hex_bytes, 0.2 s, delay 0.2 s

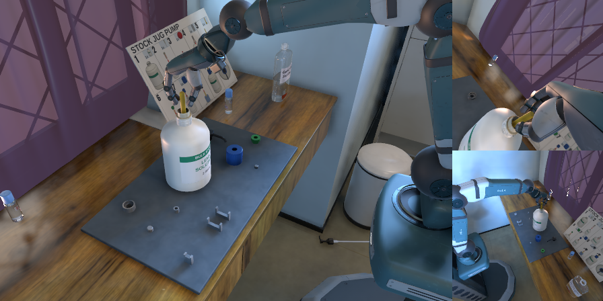R -99 460 764, -6 100 3, -94 -7 33, 19, tips 15 30 124, 24 63 125, 6 66 125. Base. Camera 721, 0 63 78, 100 0 0

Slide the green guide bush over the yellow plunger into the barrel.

800800800800800800C888008008008017F4806800800800800800800
